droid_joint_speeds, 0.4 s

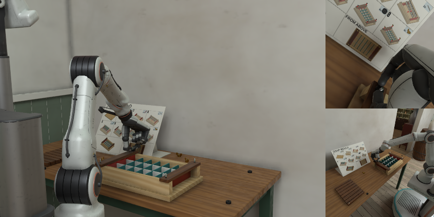R joints -26 16 100 -38 42 35, 649 251 83, -5 0 -100, 100 -3 -5, 4, tips 25 48 155, 26 82 156, 9 64 89, -14 61 80, -31 59 73. Torso joints 400. Base. Camera -652 -774 558, 83 54 -16, 54 -84 -2

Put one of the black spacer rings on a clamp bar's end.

[0.00, 0.00, 0.00, 0.00, 0.00, 0.00, 0.95, -0.005, -0.032, 0.012, -0.003, 0.023, 0.009, 0.000, 0.000, 0.000, 0.000, 0.000, 0.000, 0.000, 0.000, 0.000, 0.000, 0.000, 0.000, 0.000]
